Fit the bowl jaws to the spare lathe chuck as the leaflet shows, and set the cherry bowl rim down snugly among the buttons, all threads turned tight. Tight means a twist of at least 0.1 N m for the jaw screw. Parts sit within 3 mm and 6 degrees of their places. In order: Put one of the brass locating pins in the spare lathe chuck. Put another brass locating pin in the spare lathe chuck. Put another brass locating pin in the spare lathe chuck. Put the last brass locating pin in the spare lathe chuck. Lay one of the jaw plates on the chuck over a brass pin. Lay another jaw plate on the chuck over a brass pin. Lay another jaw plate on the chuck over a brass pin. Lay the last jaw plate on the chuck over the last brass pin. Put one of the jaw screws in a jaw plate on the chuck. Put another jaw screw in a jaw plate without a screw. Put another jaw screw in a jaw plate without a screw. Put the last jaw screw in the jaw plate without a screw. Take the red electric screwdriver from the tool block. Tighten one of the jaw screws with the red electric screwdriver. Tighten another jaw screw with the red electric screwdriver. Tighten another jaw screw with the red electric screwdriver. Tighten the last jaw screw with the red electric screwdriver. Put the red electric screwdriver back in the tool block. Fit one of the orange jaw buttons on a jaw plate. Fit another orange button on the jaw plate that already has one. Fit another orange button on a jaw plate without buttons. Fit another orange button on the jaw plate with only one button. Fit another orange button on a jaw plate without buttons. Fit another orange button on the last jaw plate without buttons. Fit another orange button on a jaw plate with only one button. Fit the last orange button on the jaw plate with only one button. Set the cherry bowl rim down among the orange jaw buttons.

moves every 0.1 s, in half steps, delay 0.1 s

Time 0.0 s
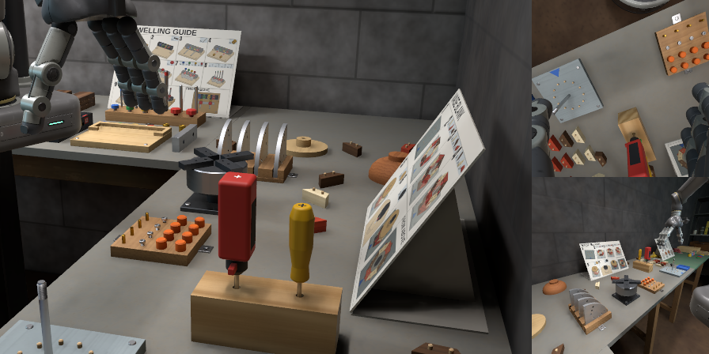C519 R445545452500600500560500580153t500408676i530590678m500590678r470590678e383452525

hold
Ri500503499r500503499
Ri500513494r500513494
Ri500520490r500520490
Ri500528483r500528483
Ri500521485r500521485
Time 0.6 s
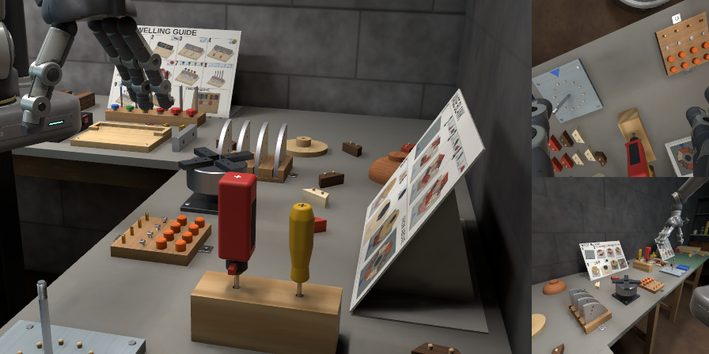C519 R445545452500600500560500580153t500408676i530611668m500590678r470611668e383452525

Ri500511491r500511491
Ri500505496r500505496
hold
Rt500501500i500507494m500499500r500507494
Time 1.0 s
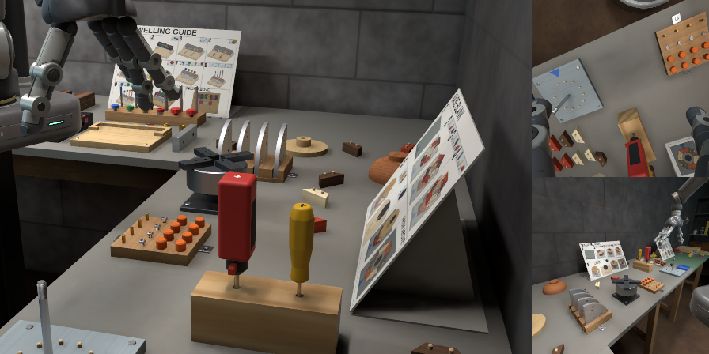C519 R445545452500600500560500580153t500407676i530619662m500590678r470619662e383452525

R501500508t500509500m500491500
R501500523500502500500t500512500m500488500
R500500537t500511499m500489499
R501498550500502500500t500509499m500490499
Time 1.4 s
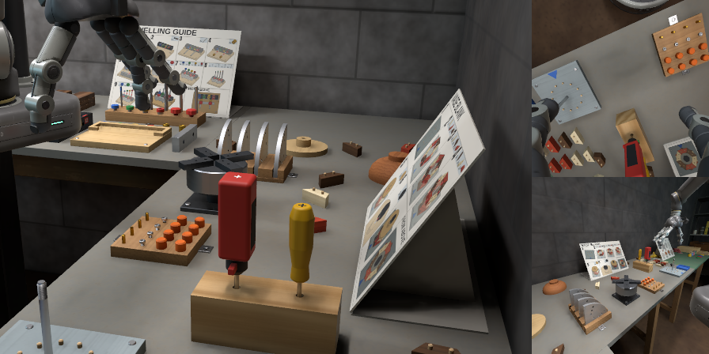C519 R445545457500600500561500580136t500419676i530625657m500578678r470625657e381451528

R502498556500504500500t500507500m500489500
R503500558500504500500t500507500m500488500
R503502558502504501500t500507500m500488500
R503502558t500507500m500488500
